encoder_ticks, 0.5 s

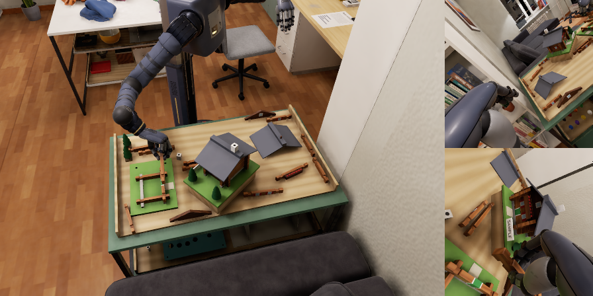R joints -41 32 78 96 89 -84 -92, 194 -661 185, 28 -33 -90, 82 56 5, 7, tips 16 35 124, 23 57 125, 6 58 124, -10 43 55, -22 42 51. L joints 30 66 -6 135 99 -71 -6, 389 190 379, 13 -22 -97, -48 84 -26, 96, tips 15 12 123, 21 -106 124, 4 -106 125, -13 -107 122, -28 -104 102. Torso joints 718. Base. Camera 761 -1305 1144, -28 61 -74, 91 42 -1
1587,2415,2937,3144,3060,1096,1004,7,16,35,124,23,57,125,6,58,124,-10,43,55,-22,42,51,2394,2796,1979,3581,3171,1235,1977,96,15,12,123,21,-106,124,4,-106,125,-13,-107,122,-28,-104,102,718,0,0,2048

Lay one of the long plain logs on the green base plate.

1606,2414,2935,2866,3072,1100,726,0,18,50,119,22,49,122,6,51,121,-10,44,55,-21,42,51,2392,2797,1980,3581,3171,1235,1976,96,15,12,123,21,-106,124,4,-106,125,-13,-107,122,-28,-104,102,718,0,0,2048
